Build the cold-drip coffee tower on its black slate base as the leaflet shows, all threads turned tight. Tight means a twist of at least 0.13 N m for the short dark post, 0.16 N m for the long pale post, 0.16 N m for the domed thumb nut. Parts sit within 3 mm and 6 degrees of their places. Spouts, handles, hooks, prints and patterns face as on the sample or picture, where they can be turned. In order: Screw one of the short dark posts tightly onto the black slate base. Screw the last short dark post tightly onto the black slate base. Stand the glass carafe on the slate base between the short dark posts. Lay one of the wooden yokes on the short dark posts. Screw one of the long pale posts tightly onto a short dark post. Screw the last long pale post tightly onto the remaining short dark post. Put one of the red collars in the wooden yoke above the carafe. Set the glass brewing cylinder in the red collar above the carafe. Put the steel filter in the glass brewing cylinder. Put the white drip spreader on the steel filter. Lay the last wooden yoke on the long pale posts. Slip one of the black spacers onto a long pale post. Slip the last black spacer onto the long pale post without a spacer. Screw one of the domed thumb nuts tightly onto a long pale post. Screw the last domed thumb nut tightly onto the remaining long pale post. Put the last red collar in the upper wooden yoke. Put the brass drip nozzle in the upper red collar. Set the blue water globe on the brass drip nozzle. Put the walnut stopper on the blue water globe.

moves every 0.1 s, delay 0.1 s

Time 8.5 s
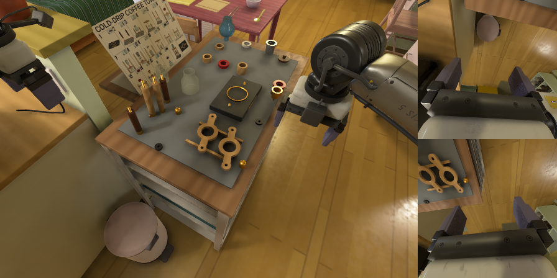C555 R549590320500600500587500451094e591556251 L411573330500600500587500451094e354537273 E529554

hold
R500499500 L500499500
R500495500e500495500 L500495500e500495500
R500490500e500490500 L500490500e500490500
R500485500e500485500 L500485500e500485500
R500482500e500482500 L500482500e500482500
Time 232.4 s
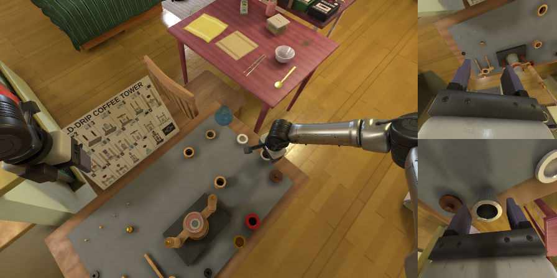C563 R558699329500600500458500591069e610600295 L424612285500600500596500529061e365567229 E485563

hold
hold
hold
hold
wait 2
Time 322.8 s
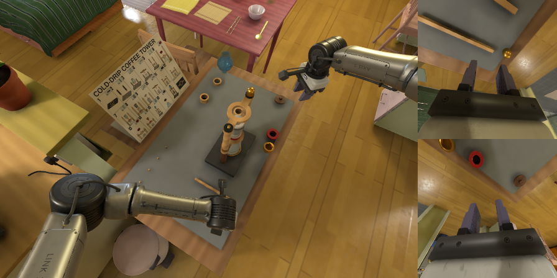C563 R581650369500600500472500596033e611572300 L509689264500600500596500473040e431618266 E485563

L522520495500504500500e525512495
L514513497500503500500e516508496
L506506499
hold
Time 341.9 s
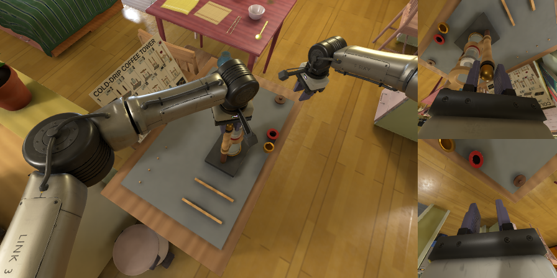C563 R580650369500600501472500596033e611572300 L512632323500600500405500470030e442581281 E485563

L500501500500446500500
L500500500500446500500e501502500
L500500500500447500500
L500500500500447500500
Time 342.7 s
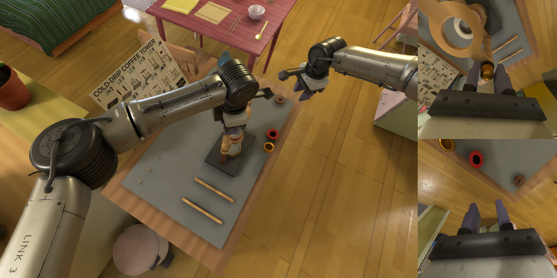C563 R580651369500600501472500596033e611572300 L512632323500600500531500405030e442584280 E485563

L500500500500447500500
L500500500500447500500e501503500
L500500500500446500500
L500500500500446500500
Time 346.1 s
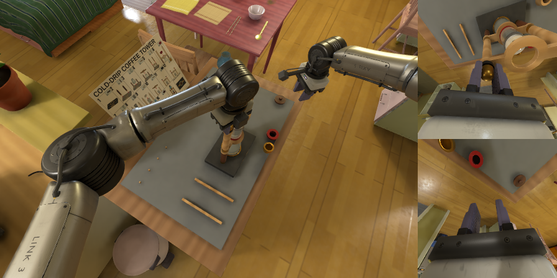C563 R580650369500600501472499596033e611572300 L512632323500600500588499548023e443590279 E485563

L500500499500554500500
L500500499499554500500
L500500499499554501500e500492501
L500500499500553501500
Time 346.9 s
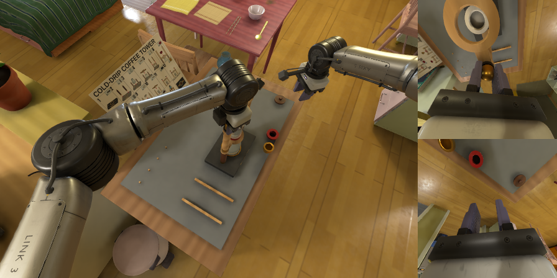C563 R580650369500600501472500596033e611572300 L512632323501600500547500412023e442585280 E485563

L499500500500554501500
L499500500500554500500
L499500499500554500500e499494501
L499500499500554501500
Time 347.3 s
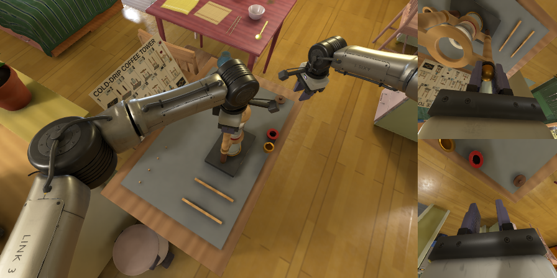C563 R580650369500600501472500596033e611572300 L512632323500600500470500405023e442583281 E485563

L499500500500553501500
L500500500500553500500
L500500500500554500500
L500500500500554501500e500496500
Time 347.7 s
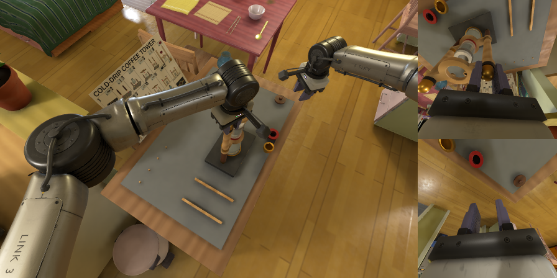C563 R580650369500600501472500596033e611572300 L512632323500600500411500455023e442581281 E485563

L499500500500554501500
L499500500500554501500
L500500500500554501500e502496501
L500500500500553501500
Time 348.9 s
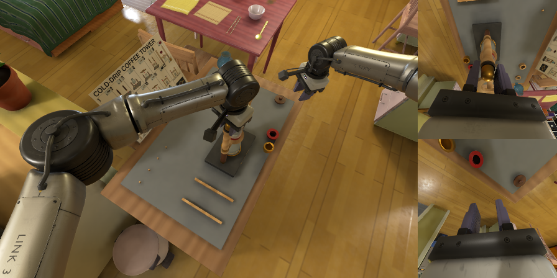C563 R580650369500600501472500596033e611572300 L512632323500600500422500563030e442579281 E485563

L500500500500444500500
L500500500500444500500
L500500500500444500500e501502500
L500501500501445500500
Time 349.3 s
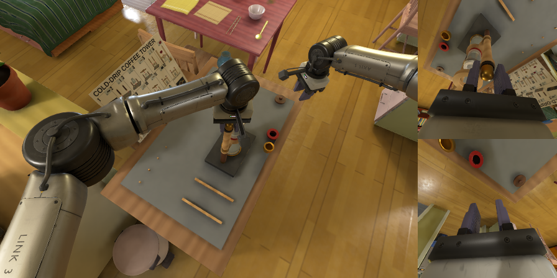C563 R580650369500600501472500596033e611572300 L512632323500600500401500486030e442580281 E485563

L500500500501445500500
L500500500500444500500e501502500
L500500500500444500500
L500500500500444500500
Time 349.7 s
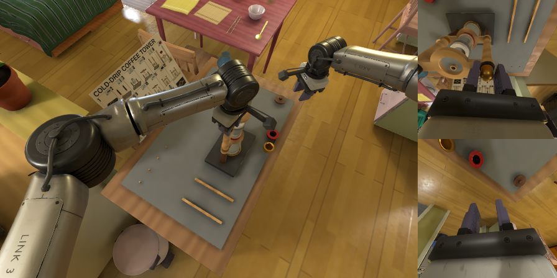C563 R580650369500600501472500596033e611572300 L512632323500600500443500418030e442582281 E485563

L500500500500444500500
L500500500500444500500e499503499
L501500500500444500500
L500500500500444500500
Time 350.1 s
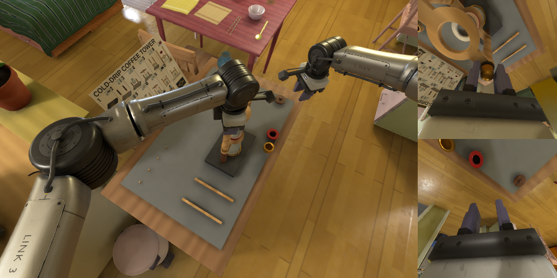C563 R580650369500600501472500596033e611572300 L512632323500600500522500402030e442583280 E485563

R500500500 L500500500500444500500
L500500500501444500500e499503499
L500500500501444500500
L500500500500444500500
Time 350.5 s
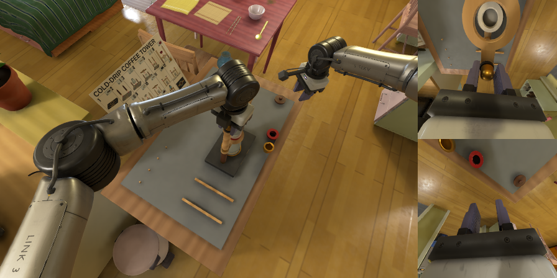C563 R580650369500600501472500596033e611572300 L512632323500600500586500450030e443586280 E485563

L500501500500444499500e499505499
L500500500500445499500
L499499500500445500500
L500500500500444500500
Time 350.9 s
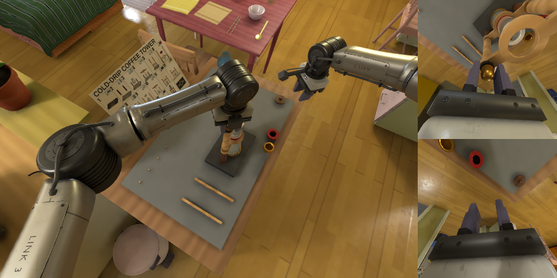C563 R580651369500600501472500596033e611572300 L512632323501600500596499529030e443588280 E485563

L501500500500444500500
L500500500500444500500e501505499
L500500500500444500500
L500500500501444500500
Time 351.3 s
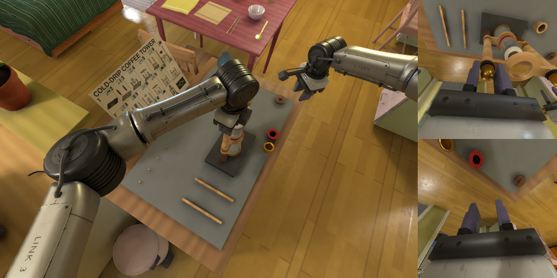C563 R580650369500600501472500596033e611572300 L512632323500600500543500590030e443591279 E485563

L500500500501448500500
L500500500500467500500
L500501500500488500500
L500500500500498500500
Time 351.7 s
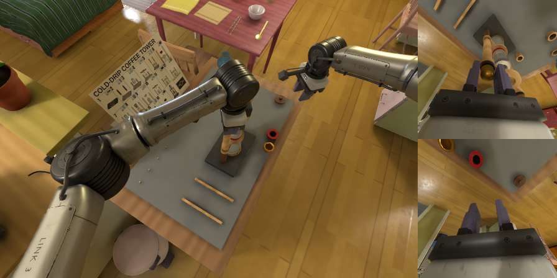C563 R580650369500600501472500596033e611572300 L512632323500600500485500599030e444594278 E485563

L500500500500500500485
hold
hold
hold
hold
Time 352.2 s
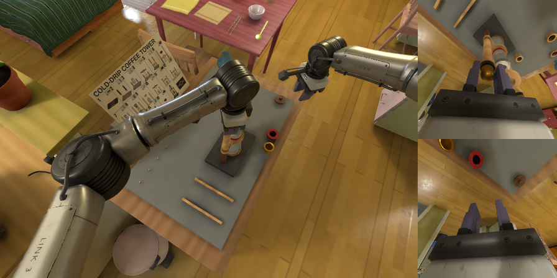C563 R580650369500600501472500596033e611572300 L512632323500600500484500599026e444594278 E485563

hold
hold
hold
L500500500500523500500e498493502
L500500500500545500490
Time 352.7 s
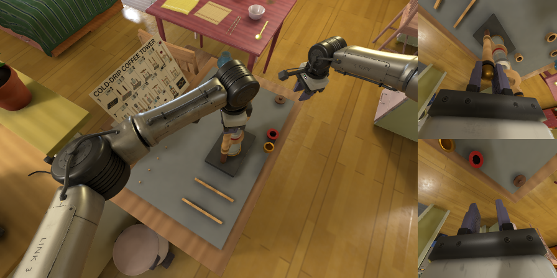C563 R580650369500600501472500596033e611572300 L512632323500600500488500599023e444594278 E485563

L500500500500553500500
L500500499500554500500
L500500500500554500500e498490502
L500500500500554501500
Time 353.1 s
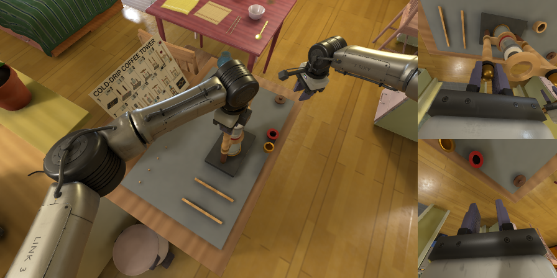C563 R580650369500600501472500596033e611572300 L512632323501600500561499579023e443591279 E485563

L500500500500554501500
L500500499500555500500
L500500499499555500500
L500500499499554501500e500493501
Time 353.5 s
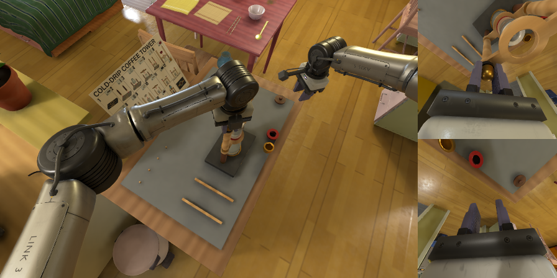C563 R580650369500600501472500596033e611572300 L512632323501600500599499511023e443588280 E485563

L500500500500554501500
L500500500500555500500
L500500500500555501500e500493501
L500500499500554501500
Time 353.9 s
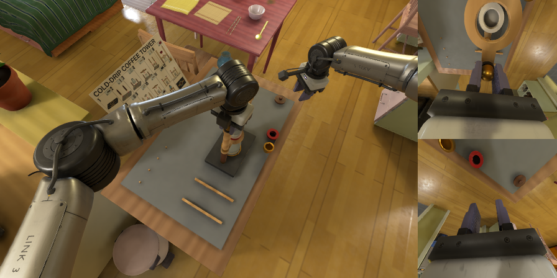C563 R580650369500600501472500596033e611572300 L512632323501600500577499436023e443586280 E485563

L499500500500554500500
L499500500500554500500
L500500500500554500500e500493501
L500500499500554500500
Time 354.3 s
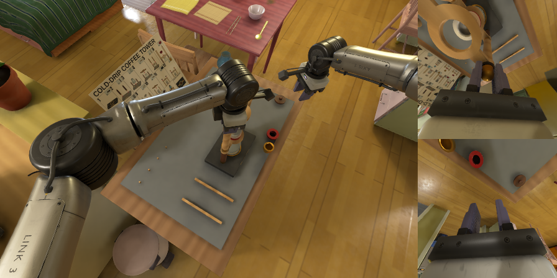C563 R580650369500600501472500596033e611572300 L512632323500600500508500400023e442584280 E485563

L500500499500554500500
L500500500500555501500
L500500500500555501500
L500500500500554500500e500493501
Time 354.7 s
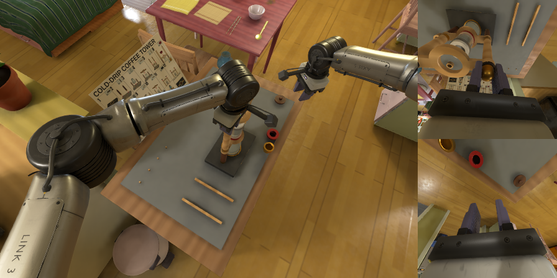C563 R580650369500600501472500596033e611572300 L512632323500600500433500425023e443582281 E485563

L499500500500554500500
L499500500500555500500
L500500499500555500500
L500500499500555501500
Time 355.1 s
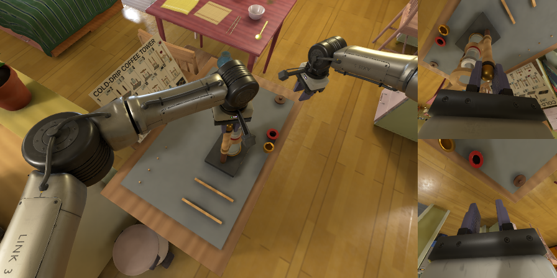C563 R580650369500600501472500596033e611572300 L512632323500600500400500495024e442580281 E485563

L500500500500556501500
L500500500500552501500e502495501
L500500500500533500500
L500500500500513500500
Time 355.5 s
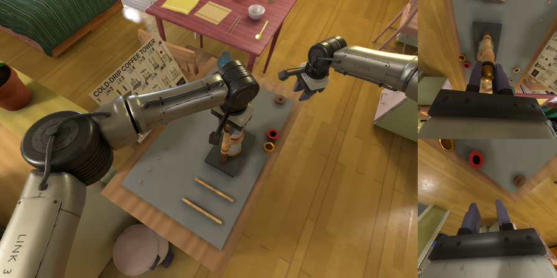C563 R580650369500600501472500596033e611572300 L512632323500600500423500564024e442580281 E485563

hold
L500500500
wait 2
L500500500500504500500
L500500500500507500500
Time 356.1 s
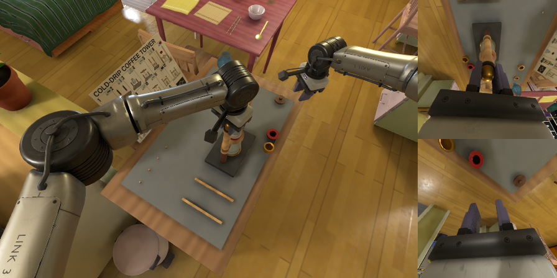C563 R580651369500600501472500596033e611572300 L512632323500600500426500567023e442579281 E485563

L500500500500508500500
L500500500500509501500
hold
L500500500500503500500
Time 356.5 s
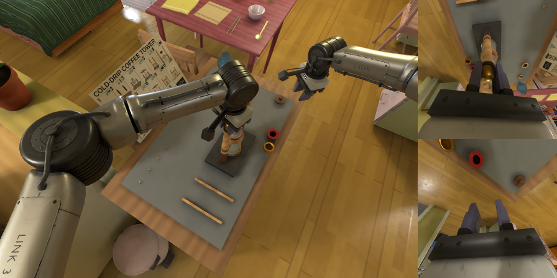C563 R580651369500600501472500596033e611572300 L512632323500600500433500574023e442579281 E485563

hold
hold
L500500500500501500510
hold
hold
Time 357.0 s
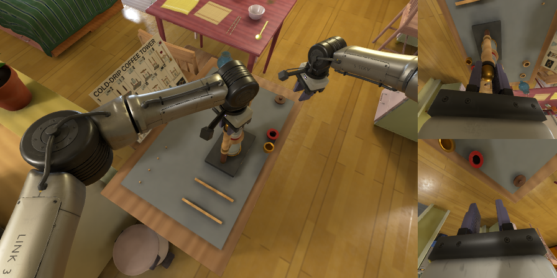C563 R580651369500600501472500596033e611572300 L512632323500600500435500576023e442579281 E485563

hold
hold
hold
R498507499500500500537 L500494500
R496515497500499500500 L500487500
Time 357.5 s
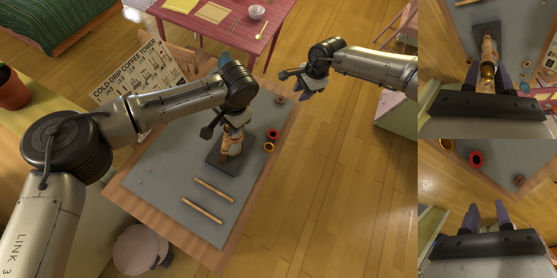C563 R580651369500600501472500596033e611572300 L512632323500600500435500576033e442579281 E485563

R494527494500498500500 L498479500500499500500
R492538491500497500500 L494474500500498500500
R488549489500497500500 L480475502500495500500
R486556487500497500500 L465479504500492500500e470485497
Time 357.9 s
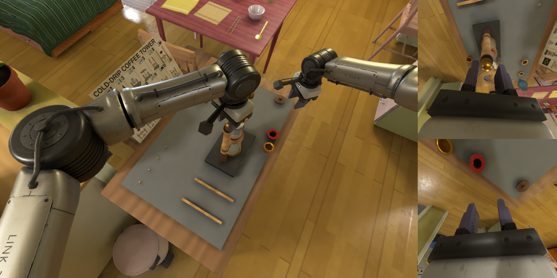C563 R578661366500600500470500595043e609577301 L511624323500600500434500575033e441575281 E485563

R485561486500496500500e481531504 L450485505500488500500
R486560486500496500500 L443490505500486500500
R487552489500496500500 L439492507500486500500
R490544490500497500500 L439493506499486500500
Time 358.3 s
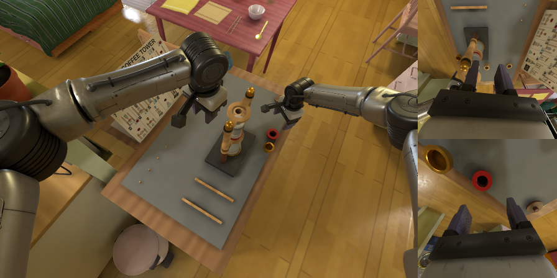C563 R572686361500600500465500594070e601590302 L492617325500600501423500564033e424570278 E485563

R493530493 L439492506499485500500
R496519496501499500500 L439492507500485500500
R498509499 L440492507500485500500e465494482
L442492506500486501500e468492481
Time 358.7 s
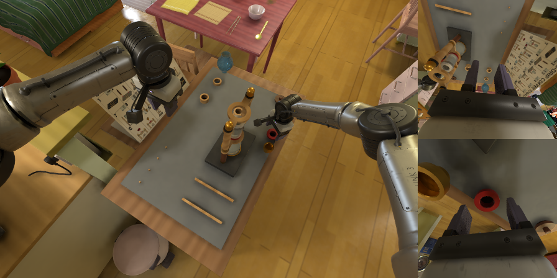C563 R569701358500600500462500592070e595600302 L465614327500600500411500546033e406569271 E485563

L449493505500488501500
R501499500 L458494504500490500500
L470496503500493500500
L481498502500495500500
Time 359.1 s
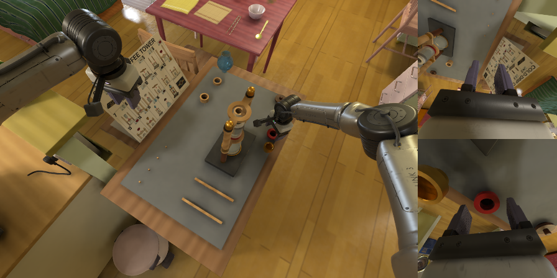C564 R571698358500600501463499593070e596597302 L445608332500600500405500530033e395564267 E485563

L491499501
hold
hold
hold
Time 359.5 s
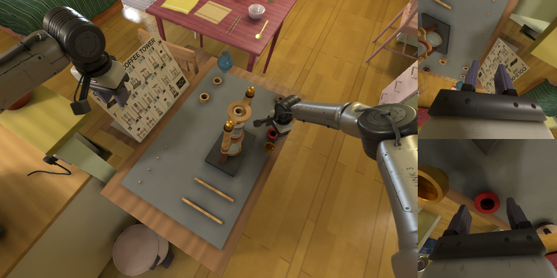C564 R571698358500600501463499593070e596598302 L440607332500600500403500526033e393564265 E485563

hold
hold
L501500501
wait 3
R500506500
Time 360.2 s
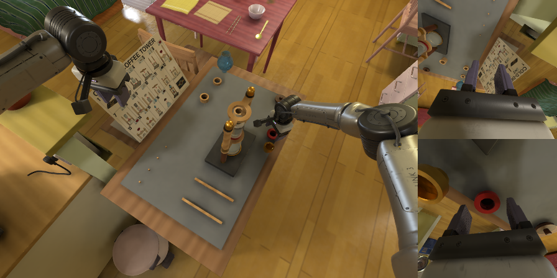C564 R571698358500600501463499593070e596598302 L440607332500600500403500526033e393564266 E485563

R500511499
R500513499
R500511500
R500507500
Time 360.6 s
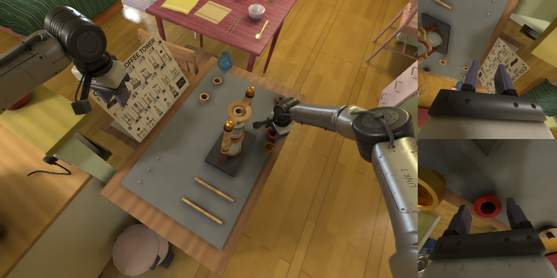C564 R571702358500600501463499593070e594601301 L440607332500600500403500526033e393564266 E485563

hold
hold
R500500500500500500471
hold
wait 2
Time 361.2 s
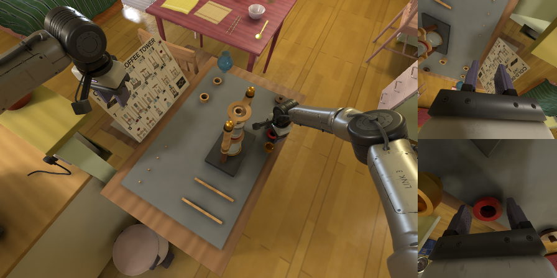C564 R571704358500600501463499593070e593602301 L440607332500600500403500526033e393564266 E485563

hold
hold
hold
hold
